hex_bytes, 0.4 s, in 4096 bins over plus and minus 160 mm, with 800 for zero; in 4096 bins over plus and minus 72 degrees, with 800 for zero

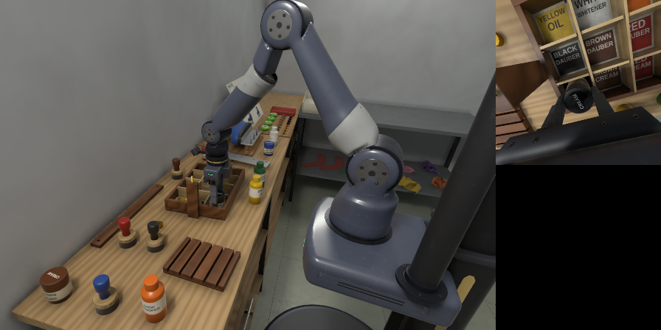R -76 499 760, 1 100 0, 24 0 97, 49. Base. Camera 564, 2 45 89, 100 -5 0

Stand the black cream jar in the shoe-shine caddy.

8047FC8078007FC801713800800800
